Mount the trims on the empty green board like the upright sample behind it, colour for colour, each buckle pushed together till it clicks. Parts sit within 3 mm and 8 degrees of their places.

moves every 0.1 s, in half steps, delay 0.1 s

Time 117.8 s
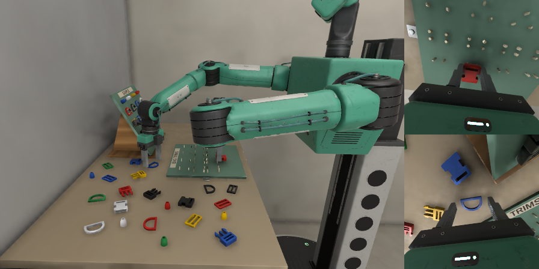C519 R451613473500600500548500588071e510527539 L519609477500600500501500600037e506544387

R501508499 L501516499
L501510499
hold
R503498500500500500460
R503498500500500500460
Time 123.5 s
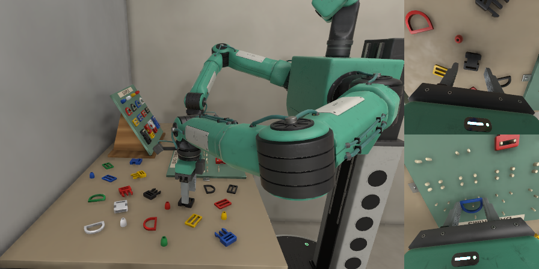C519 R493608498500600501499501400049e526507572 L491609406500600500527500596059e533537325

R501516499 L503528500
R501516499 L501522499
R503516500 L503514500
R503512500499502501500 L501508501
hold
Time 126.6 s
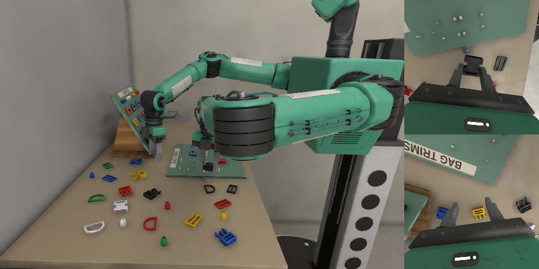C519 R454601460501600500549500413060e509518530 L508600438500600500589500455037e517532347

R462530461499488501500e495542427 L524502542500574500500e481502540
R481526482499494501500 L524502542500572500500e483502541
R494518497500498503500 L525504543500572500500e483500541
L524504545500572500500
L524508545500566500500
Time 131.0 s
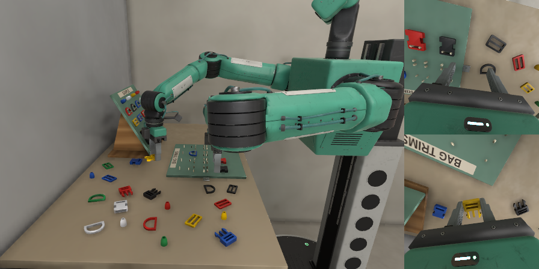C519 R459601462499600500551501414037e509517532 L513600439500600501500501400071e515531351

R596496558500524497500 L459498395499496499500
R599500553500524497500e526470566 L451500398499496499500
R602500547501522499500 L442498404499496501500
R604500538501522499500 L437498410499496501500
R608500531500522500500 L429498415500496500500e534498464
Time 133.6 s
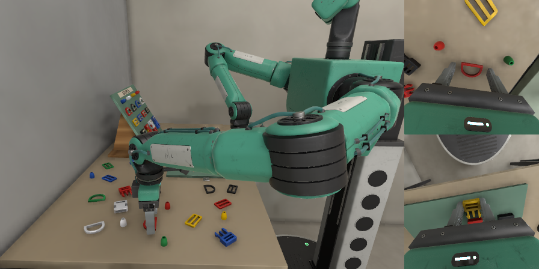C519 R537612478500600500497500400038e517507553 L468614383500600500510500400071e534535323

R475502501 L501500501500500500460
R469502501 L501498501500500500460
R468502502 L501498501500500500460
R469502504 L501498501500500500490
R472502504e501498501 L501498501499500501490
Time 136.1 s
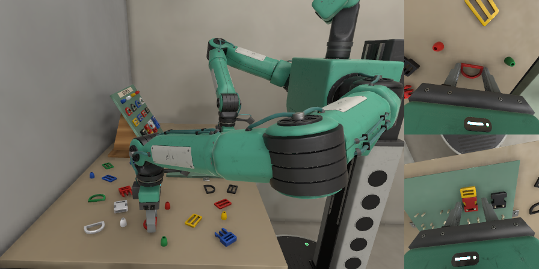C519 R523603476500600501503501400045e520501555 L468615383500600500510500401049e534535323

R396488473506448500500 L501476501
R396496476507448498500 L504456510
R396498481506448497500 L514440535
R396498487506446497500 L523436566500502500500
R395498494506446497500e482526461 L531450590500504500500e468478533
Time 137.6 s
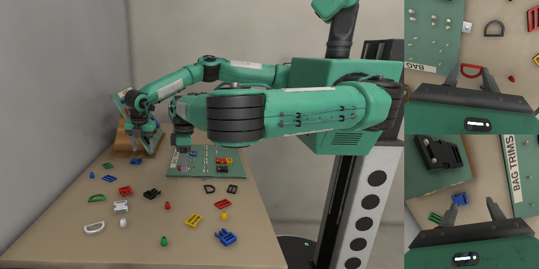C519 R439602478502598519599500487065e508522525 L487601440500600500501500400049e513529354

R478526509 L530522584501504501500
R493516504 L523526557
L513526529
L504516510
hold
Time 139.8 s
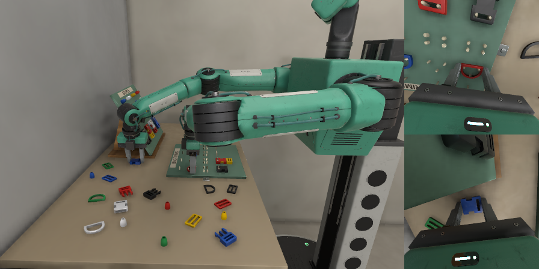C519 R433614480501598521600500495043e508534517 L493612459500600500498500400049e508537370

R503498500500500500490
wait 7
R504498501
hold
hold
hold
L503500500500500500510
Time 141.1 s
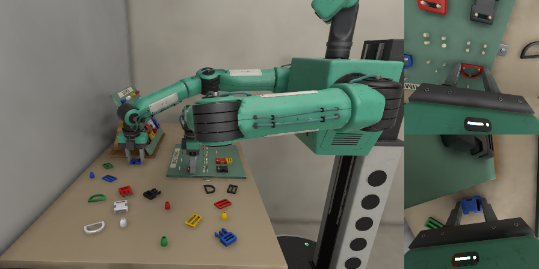C519 R433614480501598521600500495043e508533517 L493612459500600500498500400049e508537370

L503500500500500500508
hold
L501498501
R504486501 L501488501
R504466501 L503468500
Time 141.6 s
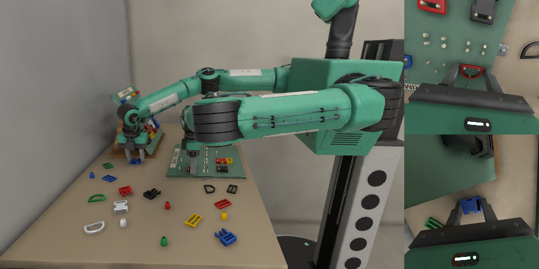C519 R433615480501598521600500495043e508533517 L493613459500600500498500400057e508537370

R520446491499508501500 L511450483500502500500
R546432478496522504500 L523442453500506500500
R567438467495540509500 L535450426500512500500
R577462460493558510500 L543468408500518500500
R580484460490570510500 L541488401499522499514
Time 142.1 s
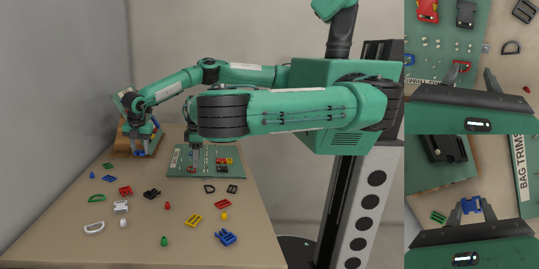C519 R441602476500598518598504479043e508522525 L497601450500600500494500400057e511531360

R581496464490576510500e506472528 L536498399499522499500e549488405
R583498477489576509500e509470534 L527500396499522499500e551488405
R587500489490576507500 L517498395500522500500e563492405
R586498505489576506500 L503498392500522500500
R581498519490576504500 L487498394499522499500
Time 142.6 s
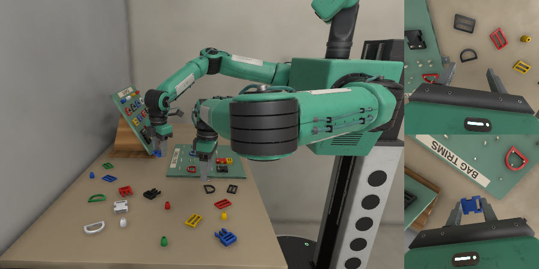C519 R462600468500600510563508422043e511512535 L505600422500600500473500404071e525528334

R577500535490576502500 L476502397499524499500
R573500545490576502500 L466502399500524500500
R569500552489576500500 L467512405500520500500
R565498556490576499500 L471524417499516501500
R562498559490576496500e537480568 L479532441497512500500e524508481
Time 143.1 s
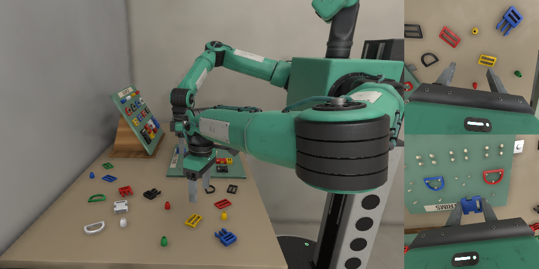C519 R482600476500600500498500400043e517505553 L499601395500600501454501411071e543529315

R559500559490576496500 L488532469e506508494
R558500561491576495500 L496524490e497508500
R561498561490574493500e549508579 Le497504503
R561498561490574493500e553528589
R561500561490574490500e559528586
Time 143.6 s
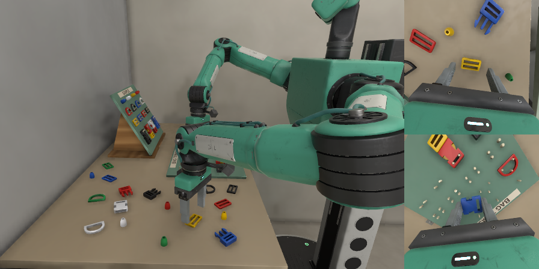C519 R498600492500600490434493426043e529501573 L496609386501600500449500414071e547531313

R559502559491574489500e564546589 L501498501
R559504559490574488500e571546582
R561508561490568488500e577538573
R561514561493556490500e584550574
R552518550496536493500e571550559
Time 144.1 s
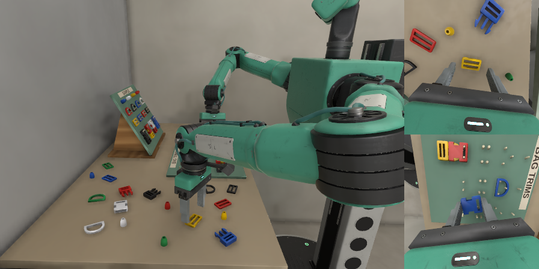C519 R514601508500598481401497484043e549511597 L496608386500600500450500414071e547531313

R535522533498518496500e542536532
R517518517e519522515
Re504514504
R501500501
hold
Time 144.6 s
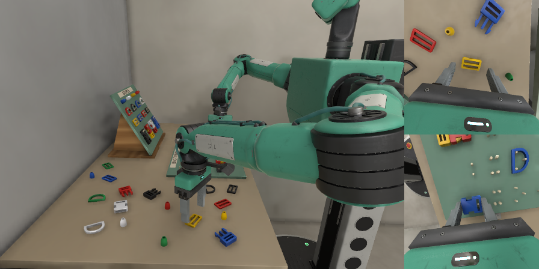C519 R522606516499598479400500502043e560520606 L496608386500600500450500414071e546531313

hold
hold
R501500499
R500500497
hold
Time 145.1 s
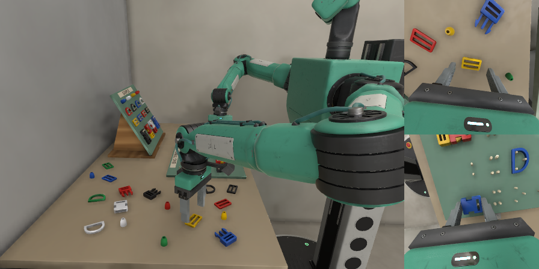C519 R522606516499598479400500502043e560520606 L496608386500600500450500414071e546531313

hold
hold
R503504500 L503512500
R501512501 L504526501
R501520501 L503528500
R503522500 L501522501
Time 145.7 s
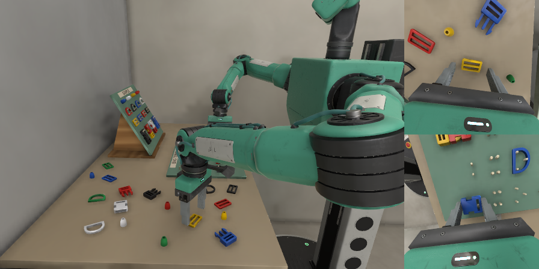C519 R522607516499598479400500502043e559521606 L496611386500600500450500414071e546532313

R503520500 L501516501
R503516500 L503508500
R503510500e497514500 L501502499
hold
hold
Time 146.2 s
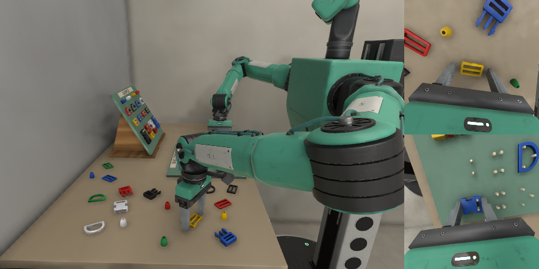C519 R522612516500598479400500502043e558524605 L496615386500600500450500414071e546534313

L503500500501500501460
L503498500501500501460
L503498500500500500460
L501498501500500500490
L500498500500500500490
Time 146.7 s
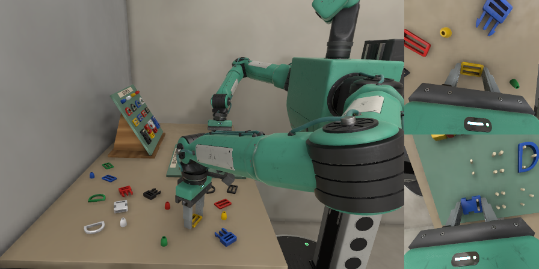C519 R522612516499598480400500502043e558524606 L496615386500600500450500414048e546534313

L500498500500500500490
hold
hold
L503498500
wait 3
R500500500500500500510 L501480501
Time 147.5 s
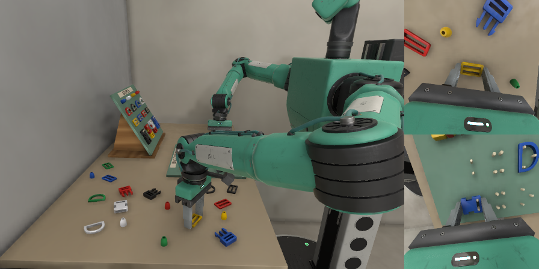C519 R522612516499598479400500502043e558524606 L496615386500600500450500414048e546534313

R500500500500500500509 L503460506
L506442528500496500500
R503496500 L509436558500490500500
R503480500 L512448580500484500500
R501464501500496500500 L514466596500480500500e436482558
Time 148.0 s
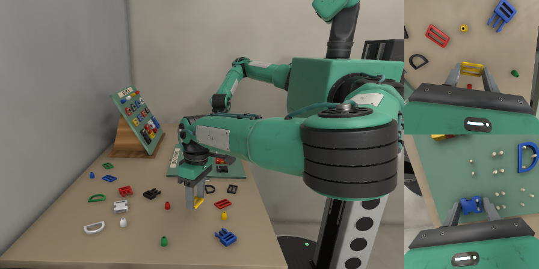C519 R522612516500598480400500502052e558524605 L497603395500600500454500411048e543530315

R501460501503476506500 L515484603500478500500e430484568
R501466501507454510500 L517492604500478500500
R501476501510440510500 L517496604500478500500
R501486501512434511500 L515500603500478500500
R503488503513432510500e480482486 L515500603500478500500
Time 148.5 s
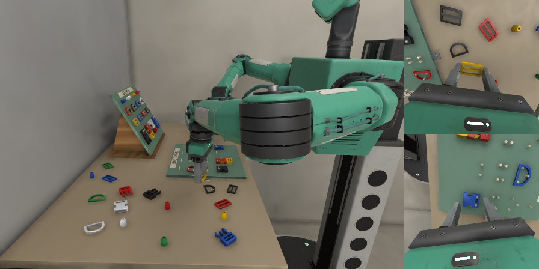C519 R522603516500599486408494461052e558520605 L501600425500600499475500403048e523528337

R503486503512430508500e480478484 L517502601501478501500e448504589
R501486501511430505500e480480484 L517506601501478501500e449504592
R503486503511430505500e481484485 L515508600501478501500e457510594
R501488501510436504500e483486486 L515518592500482500500e467518587
R501488501509444503500 L513524576501486501500e475520573
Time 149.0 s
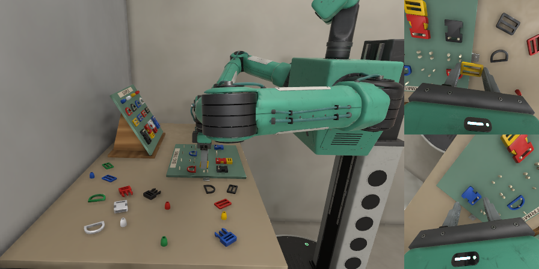C519 R522600517500600496445496416052e554516602 L504602450500600500493500400048e512530357

R503486500507462501500 L508528549501492501500
R501482499504478501500 L505524521
R503488497 L503514506
hold
hold
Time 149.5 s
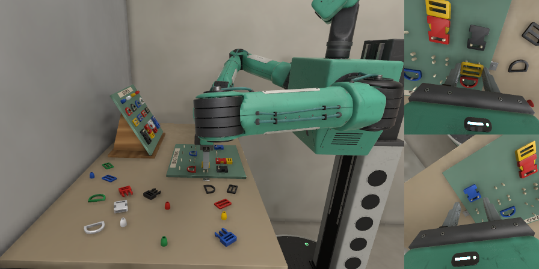C519 R522598517500600500468500405052e552513600 L505608459500600500498500400048e508534369

L501498499
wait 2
R501498496 L501498496
hold
L501498496
R503498497
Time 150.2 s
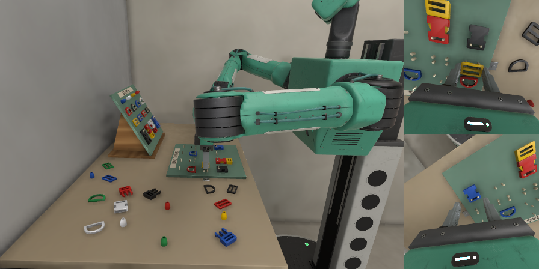C519 R522598517500600500468500405052e552513600 L505608459500600500498500400048e508534369

hold
hold
L504506498500498500500
L504514498
L503516500
L501516499
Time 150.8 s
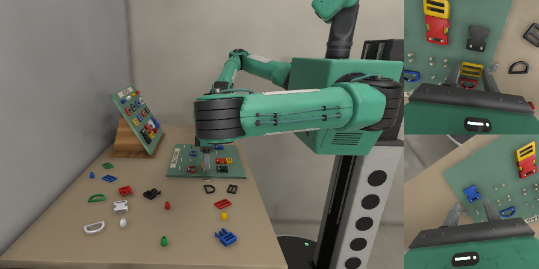C519 R522598517500600500468500405052e552513600 L506610459500600500499500400048e509535369

L501514499
L503510497
L503504497
hold
L501500499
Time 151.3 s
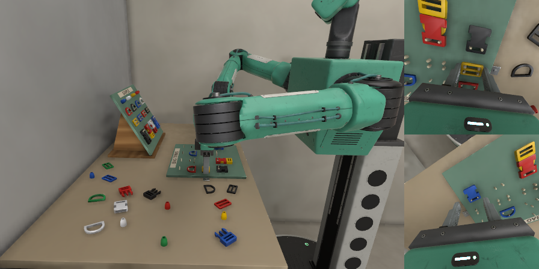C519 R522598517500600500468500405052e552513600 L506613459500600500499500400048e509537369

hold
hold
hold
R501498499500500500519 L501498499500500500510
L501498499500500500509
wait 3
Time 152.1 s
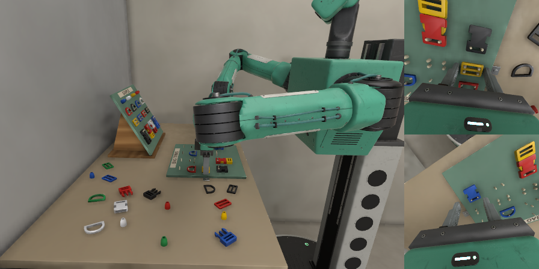C519 R522598517500600499468499405054e552513600 L506613459500600500499500400057e509537369

hold
hold
hold
R504498487 L500488497
R503498467 L500470497
R506500439 L485454483500492500500
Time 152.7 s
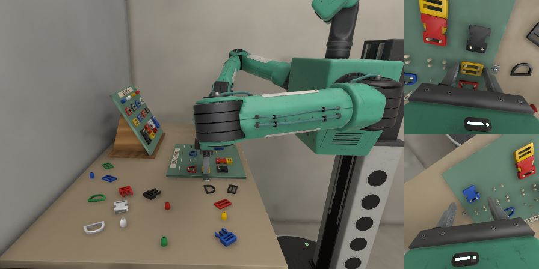C519 R522598516500600499468499405071e551513599 L505611459500600500499500400057e509537369

R506502409e417486424 L461446463500482500500
R507502391 L441452443501464499500e514472453
R509500387 L430468434501444501500e517480447
R509500387500500500500 L425482431501432501503e517494453
R509502389 L423492433500428500500e516502460
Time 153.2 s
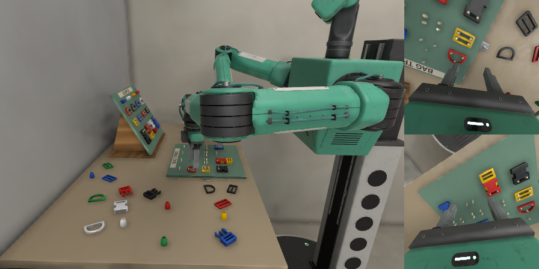C519 R523598490500600500468500405071e531509579 L492600446500600500531500405057e511530359

R509504389 L422498431500428500500e513504469
R509502389 L422496431499428501500e512502473
R510500388 L422496431500428503500e511498477
R509502389 L425498431501428501500
R507506391 L425498431500428500500
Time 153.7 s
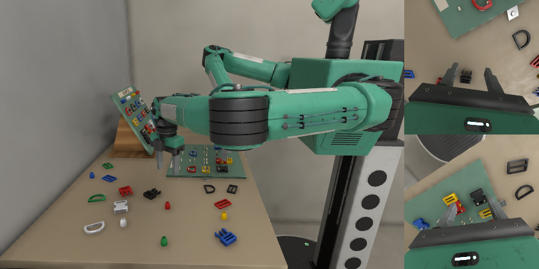C519 R525599457500600500468500405071e513510542 L468600426500600501587500451060e516530348

R509510389 L423498433499428501500
R507518397 L422502434499428501500
R508526408 L423506433499428501500e496506507
R505532431 L428514437499434501500e493506513
R503530462e498522459 L436520445500448503500
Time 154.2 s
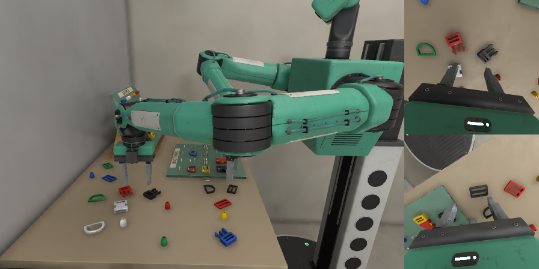C519 R527604433500600500468500405071e509516519 L449602409501600500600499509060e517531348

R502522486e499512477 L452526460500468503500
L473526479499486501500
R503502503 L490520493500496500500
L499508499
hold
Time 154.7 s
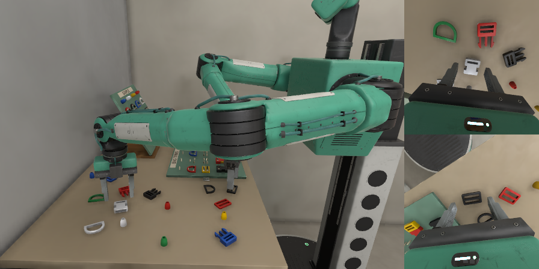C519 R527608429500600500468500405071e509519513 L440608402501600500595499530060e515535350

R501498501
hold
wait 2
R502498504 L503496506
R500498506
L503496506
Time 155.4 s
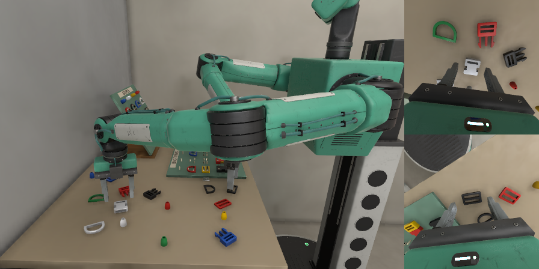C519 R527608429500600500468500405071e509519513 L440608402500600500595500530060e515535350

hold
hold
R503502503
R504512498
R504522496
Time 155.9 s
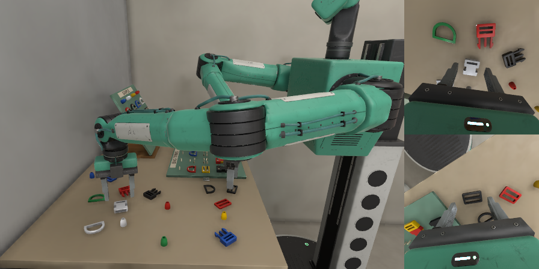C519 R526609430500600500468500405071e509519514 L440608402500600500595500530060e515535350

R503526497
R503522500500500500500
R504514501
R501508501
R501504501
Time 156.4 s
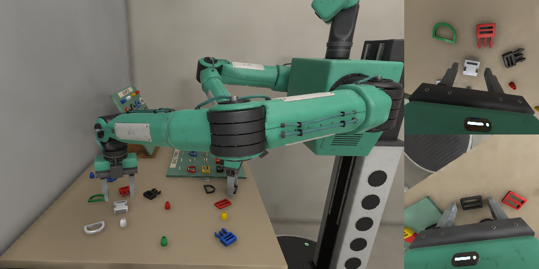C519 R527615429500600500468500405071e508523512 L440608402500600500595500530060e515535350

hold
hold
R501498501500500500460
R501498501500500500460
R501498501500500500460
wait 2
R503498503
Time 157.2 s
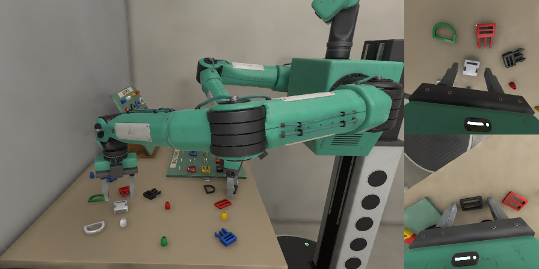C519 R527615429500600500468500405070e508523511 L440608402500600500595500530060e515535350

R503498503500500500460
R501498501500500500490
R501498501500500500490
R501498501500500500490
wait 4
R503478503
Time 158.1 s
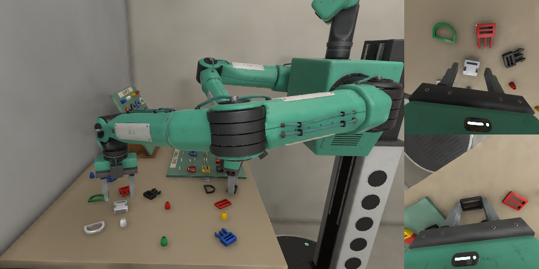C519 R527615429500600500468501405048e508523511 L440608402500600500595500530060e515535350

R500456508
R494440536499498501500
R486436564499496501500
R481450590500492500500
R478470601501490499500
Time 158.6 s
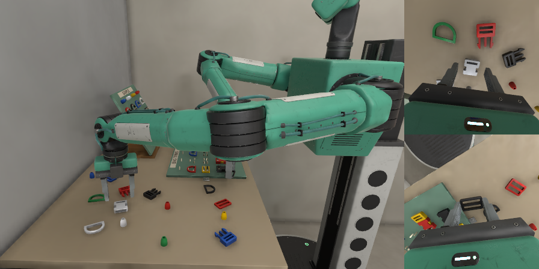C519 R525603438500600500470499405048e509516521 L440608402500600501595500530060e515535350

R476486607501488499500 L501498501
R474494608500488500500e525490610
R476498610500488500500e532490608
R477498608500488500500
R476500607501488501500
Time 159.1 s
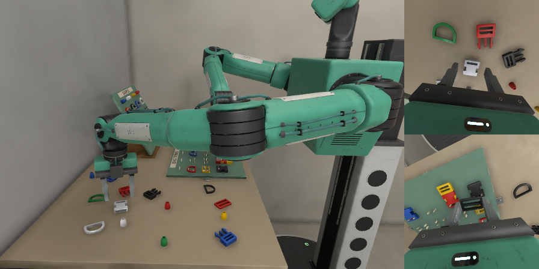C519 R518600467500600499481500402048e515511550 L440608402500600500595500530060e515535350

R474498608501488501500
R474498608500490500500
R476500607500490500500e560502590
R476506607501488501500e561504581
R476510604501488501500e561510575
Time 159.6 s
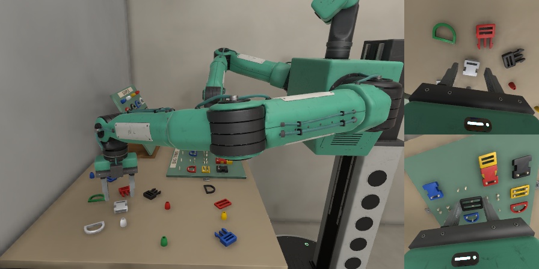C519 R511600496500600499491499400048e529512578 L440608402500600500595500530060e515535350

R478516595500490500500
R482524582500494500500
R489530555503496500500
R494526527
R499514507
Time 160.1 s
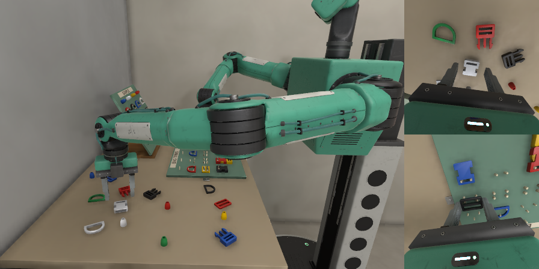C519 R506607517500600500498500400048e543517594 L440608403500600500595500530060e515535351

R501504501
hold
hold
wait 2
R501498496
hold
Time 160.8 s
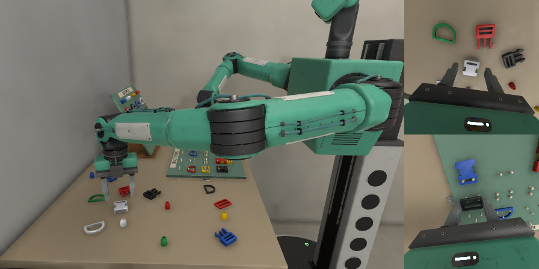C519 R506608517500600500498500400048e544518594 L440608402500600500595500530060e515535351

hold
hold
R503504500 L504514498
R503512500500502500500 L503528497499498501500
R503516500 L503532497
